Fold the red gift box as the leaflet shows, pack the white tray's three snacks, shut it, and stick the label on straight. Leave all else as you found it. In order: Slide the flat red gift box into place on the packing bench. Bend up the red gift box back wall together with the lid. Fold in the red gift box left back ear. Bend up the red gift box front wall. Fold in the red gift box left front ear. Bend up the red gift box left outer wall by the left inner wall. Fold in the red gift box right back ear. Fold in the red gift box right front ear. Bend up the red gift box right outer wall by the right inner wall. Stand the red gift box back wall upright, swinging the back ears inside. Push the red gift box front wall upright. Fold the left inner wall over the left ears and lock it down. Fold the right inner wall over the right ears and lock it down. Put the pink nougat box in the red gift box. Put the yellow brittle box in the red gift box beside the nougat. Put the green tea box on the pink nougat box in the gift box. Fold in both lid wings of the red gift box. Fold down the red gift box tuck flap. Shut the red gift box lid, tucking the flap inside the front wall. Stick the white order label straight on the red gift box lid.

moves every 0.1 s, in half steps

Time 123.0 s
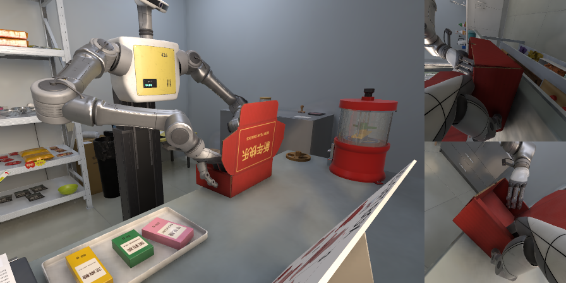C514 R502582426518597484569499572003t522563622i526583637m508582638r486582632e393511415 L549581475551568448570502571006t519448628i527426636m507425635r486425634e542537605

R499498509478504482500
R495498511475504475500i499490498
R496500510475502475500r501490498
R498500508475502475500t504516489m499488497r501491498
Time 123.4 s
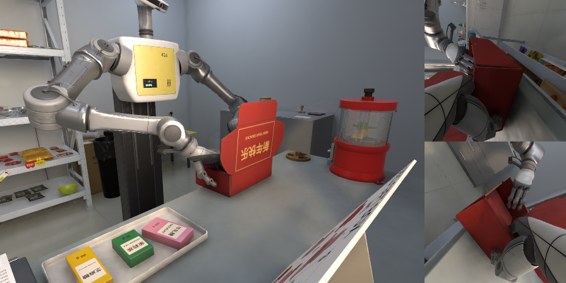C514 R502581426532590470569500572003t521561623i526581636m508581638r485580632e385516418 L549581475552568448570502571006t519448628i527426636m507425635r486425634e542537605

R498502508474502474500t503513492
R498506508473502472500
R498510508475502473500
R498514508474502474500
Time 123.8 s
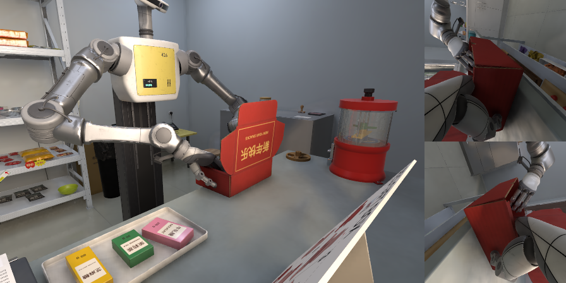C514 R502581427547576456569499572004t521560624i526580636m508580638r485579632e376528425 L549581475551568447570502571006t519448628i527426636m507425635r486425634e542537605

R499518506475502475500
R498522503480502483500
hold
hold
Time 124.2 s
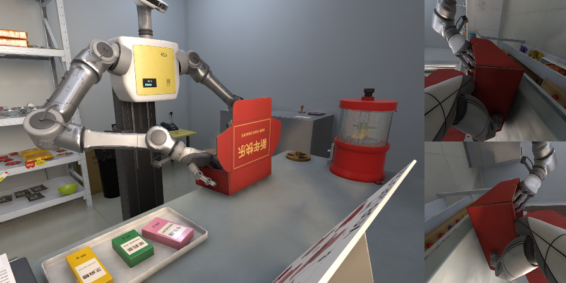C514 R501580427553568450570499572004t521559625i526579636m508579638r485579632e373534431 L548580476552566447570502571006t519448628i527426636m507425635r486425634e541538605

hold
hold
R499506490493500496500 L502502489499500497500
R499490476498500499500 L500490477500500500500
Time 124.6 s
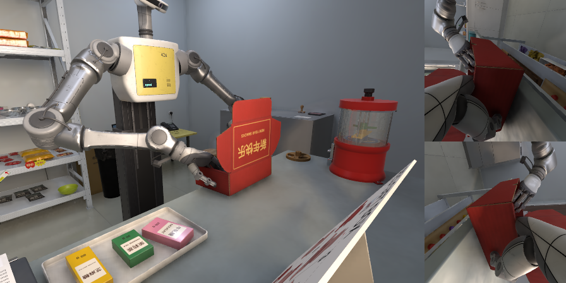C514 R501580427551570451570499572004t521559624i526579636m508579638r485579632e374533429 L549580475552567447570502571006t519448628i527426636m507425635r486425634e542537604

R500488455498500499500 L500490455500500500500
R498490442 L495492443500500500500
R493494439499502497500 L493494439500500500500
R493496439500502500500 L493496439502500501500
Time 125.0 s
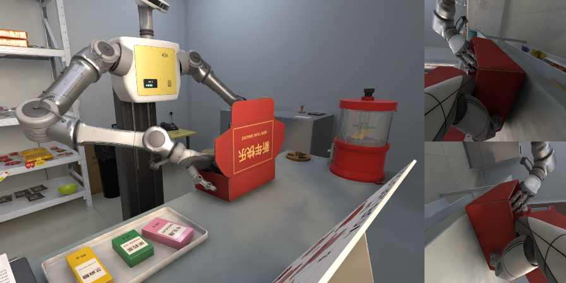C514 R501579416551571452570499572004t521559625i525579636m508578638r485578631e374524423 L549579464550569447571502571006t519448628i527426636m507425635r486425634e543537594

R497498440 L496498439
R499500441502502501500 L497500440501500503500
R498506457 L497504456501500503500
R497508475 L497508475502500501500
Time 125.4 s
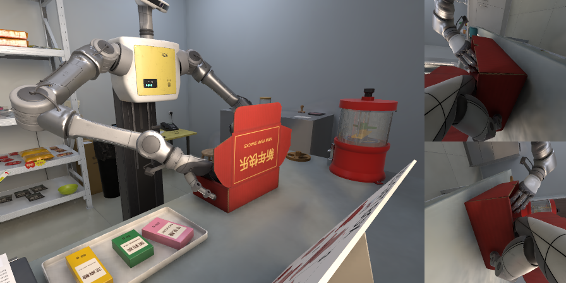C514 R501580404550572452570498571003t521559625i525579636m508578638r485577631e376515418 L548580452549570448571502571006t519449628i527427636m507425635r486425634e543537581

R498506492499502502500 L498506492
hold
hold
Rt503512492i500495499m500493498r500496499 Lt501495498i500501500r500502500
Rt501504498i500498500m500498500r500499500 Lt500498499m500501500r500501500
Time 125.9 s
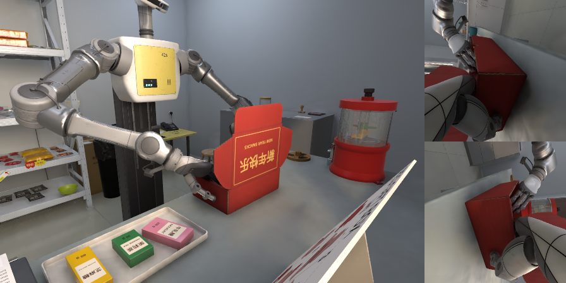C514 R501580403550572452570499571004t521559625i525579636m508578638r485577631e377514417 L548580450549570448571502570006t519449628i527427636m507426635r486425634e543536579

Rt500499500i500501500m500501500r500501500 Lt500501500i500499500m500499500r500499500
hold
Rt500499500i500501500m500501500r500501500 L499502502500500500500i500498500m500498500r500498500
Ri500501500r500501500 L499500502t500501500
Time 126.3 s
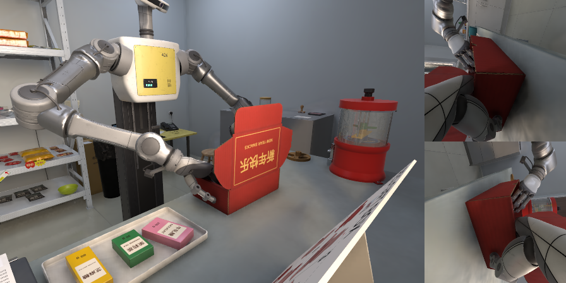C514 R501580402549572452571499571007t520556625i525581636m508580638r485579631e377514417 L548581450549570449571502570010t519451629i527425636m507424635r486423634e543537579

R496502502500500500500t500498501i500503500m500503500r500503500 Lt500503500i500497500m500497500r500497500
Rt497484505i500507500m500504499r501506500 Lt497514503i499495500m500494500r501494499
Rt494469507i499511499m499505498r502509500 Lt496522504i499493499m500491500r501493498
Rt494468506i499514499m499506498r503511500 Lt496524504i498492499m500489500r502493498
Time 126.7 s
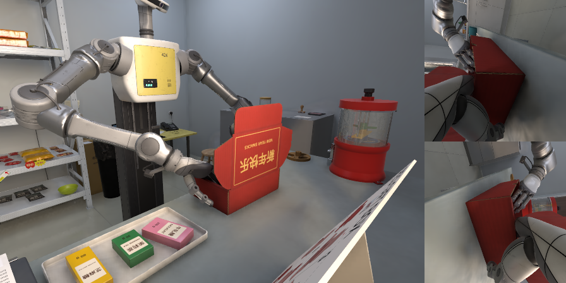C514 R500580402549573452571499571036t516535632i525590635m507584636r486587631e377514417 L548581450549570449571502571034t516467632i526419636m507416635r487417633e543537579

Rt495474504i499515499m499508499r502511500 Lt496521502i499491499m500489500r501493498
Rt497482502i499515499m499509500r501511500 Lt497517501i499491500m499489500r501492499
Rt498488501i500512499m500506500r501507500 Lt498515501i500490500m499489500r500491500
Rt499493500m500502499r501503500 Lt498513500i500490500m500489500r500490500
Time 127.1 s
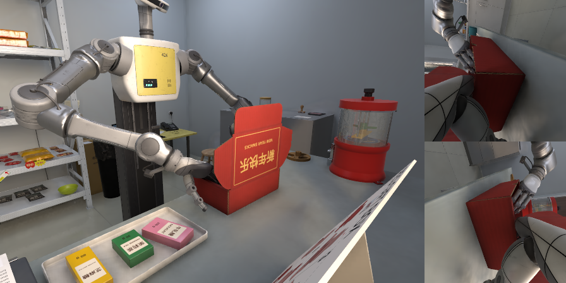C514 R500581402549573452571499571071t512513634i524607634m507593636r488599631e377514417 L548581450549570449571502571065t512487634i525409636m506404635r488408631e543537579

Ri500502500r501499500 Lt499509500m500493500
Ri500498501r500498500 Lm500498500
Rt500499500i500496501r500497500 Lm500501500
Ri501495501r500497500 Lm500502500
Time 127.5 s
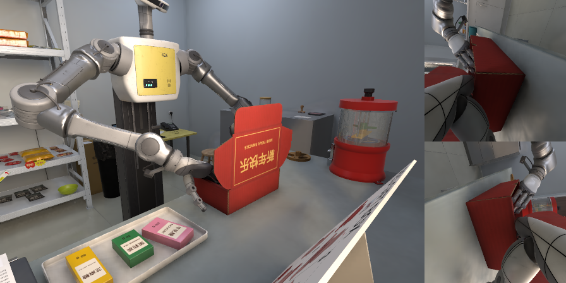C514 R500581402549573452571499571074t512510634i524607635m507593635r489597631e377514417 L548581450549570449571502571080t511496634i525402635m506398635r488401631e543537579

Ri501495500r500497500 Lm500503500
Ri501495500 Lm500503500
Rr500498500
Ri500498500
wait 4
Ri499499501
hold
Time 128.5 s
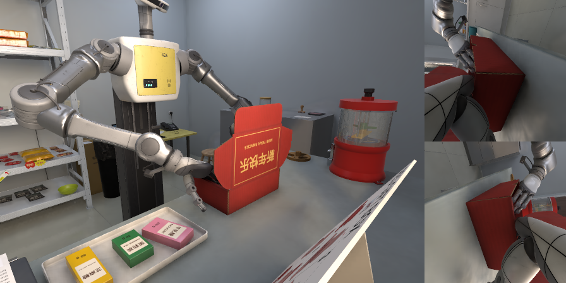C514 R500581402549573452571499571071t512509634i525600635m507593635r489593631e377514417 L548581450549570449571502571079t511497634i525402635m506401635r488401631e543537579

hold
hold
Ri500501500
hold
hold
hold
Ri501500499
hold
hold
Ri500501500
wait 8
Ri499499501
hold
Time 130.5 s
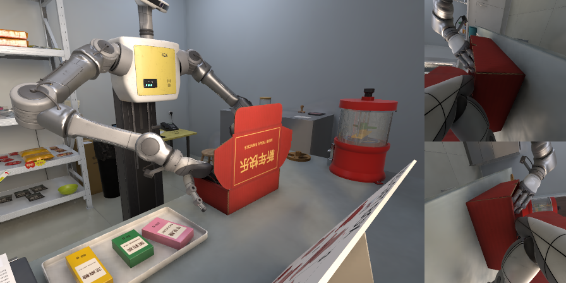C514 R500581402549573452571499571071t512509634i525601636m507593635r489593631e377514417 L548581450549570449571502571079t511497634i525402635m506401635r488401631e543537579

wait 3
Ri501500499
hold
hold
R501496503 L499494502
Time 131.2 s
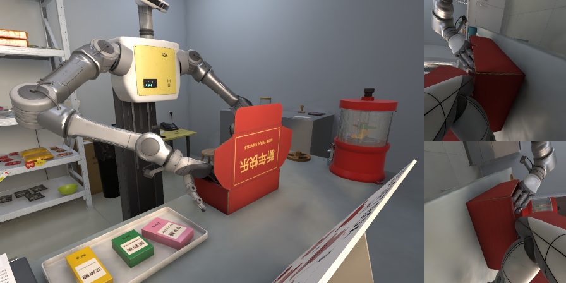C514 R500581402549573452571499571071t512509634i525600635m507593635r489593631e377514417 L548581450549570449571502571079t511497634i525402635m506401635r488401631e543537579

R500472504 L501470503
R500446507502500501500 L498444503503500502500
R499432516510502511500e510444476 L492432502512502512500
R499430525520504522500i500499500e524422468 L487436502522504521500
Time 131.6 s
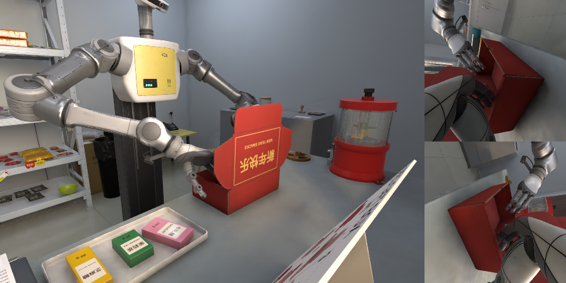C514 R500570404545577455571499570071t512509634i525600635m507593635r489593631e377508415 L547570450545576452571502570079t511497634i525402635m506401635r488401631e548531578

R499434532529504530500i500498500e539412468 L487440499529506525500
R499438532532504532500i500497500e546410472 L484442499533506527500e544406447
R491446523533502534500i500497500 L486440503533506530500e533414450
R480456506531496533500i500497500 L491434511529506530500e527422460
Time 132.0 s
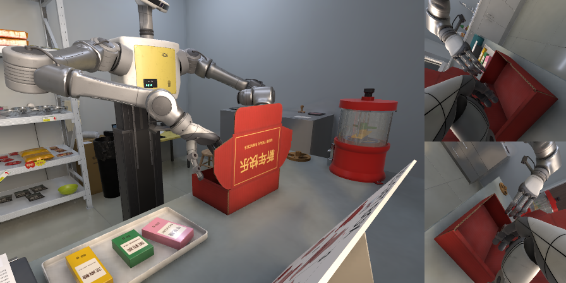C514 R498560410524593473573500568069t512509634i525597635m507593635r489593631e384490409 L544559451527591470574500567079t511497634i525402635m506401635r488401631e557512570

R465474473525484532500i500497500 L508424529515508526500e527432498
R453492443521472527500i500497500 L528420546502506520500
R447502430520466524500i500497500 L541420556492506516500
R448506428520464524500 L546422559489506514500
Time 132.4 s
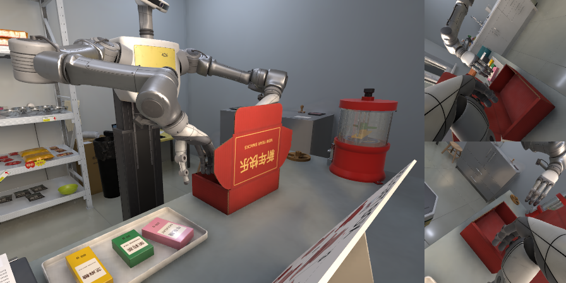C514 R489559400511599489560502580068t512509634i525594635m507593635r489593631e390485408 L548545459515594470576509564079t511496634i525402635m506401635r488401631e563500576

R453506436517468522500 L548422560487506513500
R463506449513474517500 L546426559487504513500
R476504471507486511500 L540432553490504513500
L532444543492504509500
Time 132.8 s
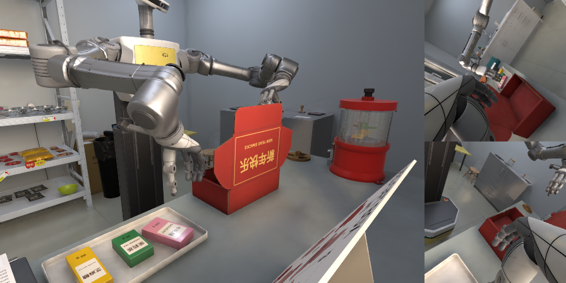C514 R481560389501600500544499590067t512509634i525593635m507593635r489593631e401488409 L557530470505592461577521560079t511496634i525402635m506401635r488401631e565494589

L518468525
L506488509498500503500
hold
L500500500500500500500
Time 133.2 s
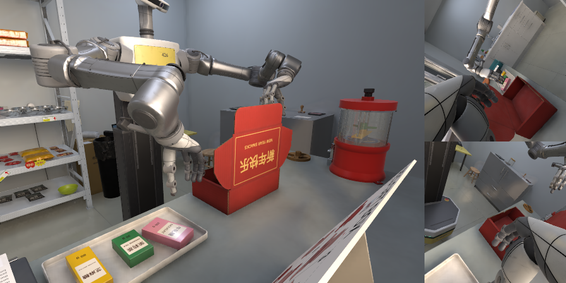C514 R481560389500600500544500590067t512509634i525593635m507593635r489593631e401488409 L559526473502591459577525559079t511496634i525402635m506401635r488401631e565494592

B500499500
L498498503 B503491500
B509477500
B513464500
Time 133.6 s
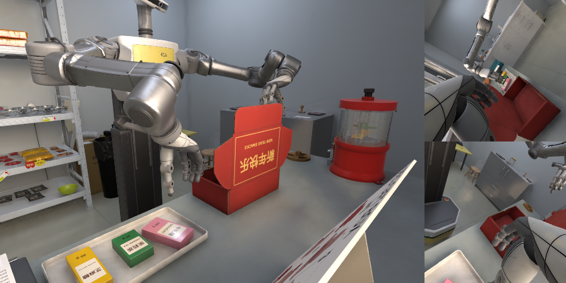C514 R479559385500600499544501590067t512509634i525593635m507593635r489593631e400488405 L557526469502591458577525559079t511496634i525402635m506401635r488401631e563493588

B514460500
B512467500
B507481500
hold
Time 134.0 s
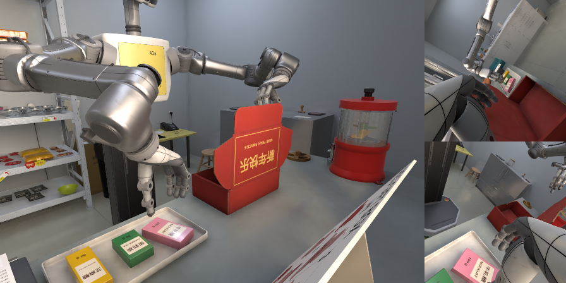C514 R472561370500600501545499590067t512509634i525593635m507593635r489593631e393488392 L550526454503591460577523559079t511496634i525402635m506401635r488401631e557493575

hold
hold
hold
hold
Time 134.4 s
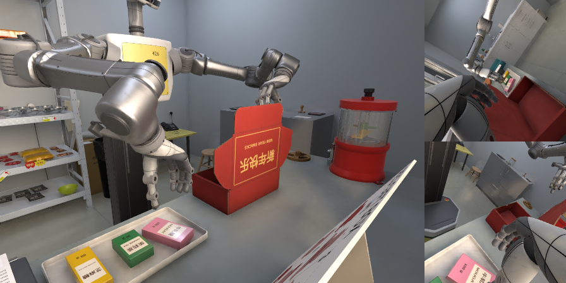C514 R473560373500600500544500590067t512509634i525593635m507593635r489593631e394488393 L552526457502591459577525559079t511496634i525402635m506401635r488401631e557493576

L494498494
hold
hold
hold
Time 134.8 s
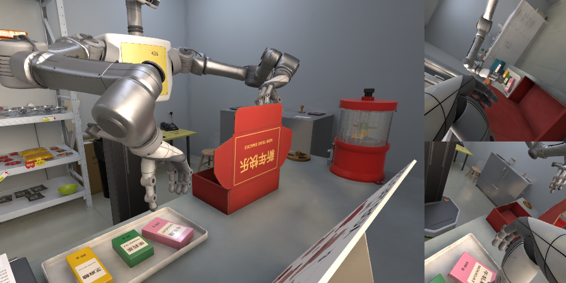C514 R473560372500600500544500590067t512509634i525593635m507593635r489593631e393488392 L551526456503591459577524559079t511496634i525402635m506401635r488401631e557493575

hold
R498526503
R496552507
R493564507
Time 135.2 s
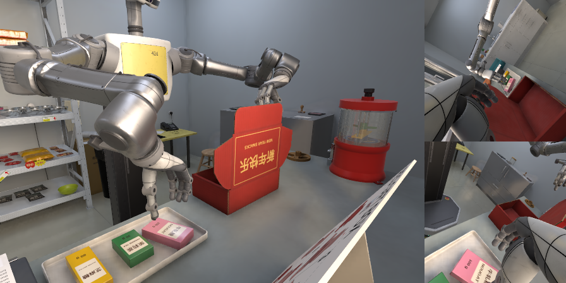C514 R473566373500600500544500590067t512509634i525593635m507593635r489593631e394491393 L551526456503591459577524559079t511496634i525402635m506401635r488401631e557493575

R496560507
R497550505
R497542505
R498538503
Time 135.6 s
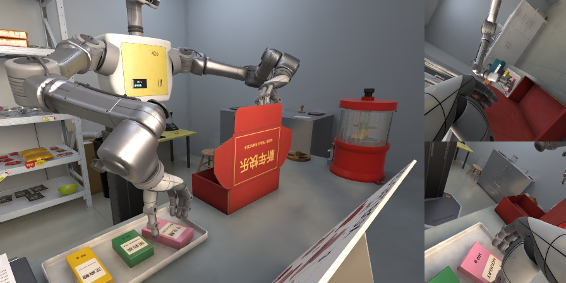C514 R472578374500600500544500590067t512509634i525593635m507593635r489593631e397498395 L552526456503591459577524559079t511496634i525402635m506401635r488401631e557493575

R498534503e524518510
R499520502e522508506
hold
hold
